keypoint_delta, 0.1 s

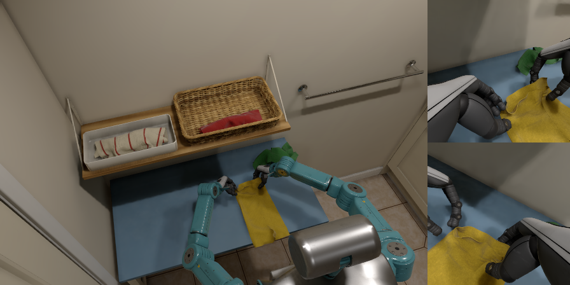R 167 1350 789, -26 91 -32, -33 22 92, 22, tips 15 29 124, 21 66 125, 4 66 125. L 53 1347 753, 61 79 -7, 13 -19 -97, 17, tips 15 -31 124, 21 -63 125, 4 -63 125. Base. Camera 1386, -3 79 61, 100 3 0

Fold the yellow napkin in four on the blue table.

R500499501501499496498501504t500499500i500501500m500501500 L485491497501499496500501504t500500500i500500500m500500500 B500500500
